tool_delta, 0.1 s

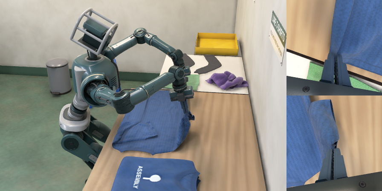R 191 874 1532, 25 97 -3, 95 -25 -18, 2. L 238 973 2019, 26 97 -6, -95 26 17, 4. Base. Camera 1836, -1 46 89, 100 2 0

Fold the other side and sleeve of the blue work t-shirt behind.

R501481489497500500499 L500506494506500500497 B500500500
